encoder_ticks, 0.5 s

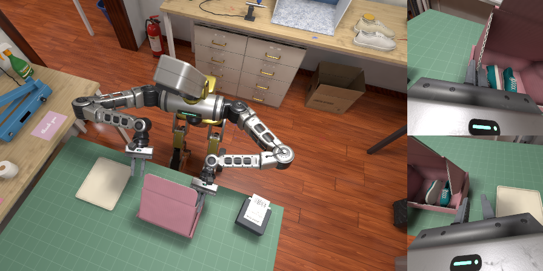R joints 114 51 -90 137 -119 87 72, 439 -147 998, 81 3 -59, 18 -97 19, 26. L joints 100 49 -99 130 -155 73 90, 518 134 951, 92 -10 -37, -10 -99 1, 2. Torso joints 269. Base. Camera 684 198 1917, -46 -10 -88, -22 98 0
3343,2623,1028,3606,689,3033,2866,26,3183,2606,921,3526,286,2881,3069,2,269,0,0,2048

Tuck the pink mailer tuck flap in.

3403,2623,1084,3400,936,3005,2438,66,3183,2605,921,3525,289,2883,3068,0,269,0,0,2048
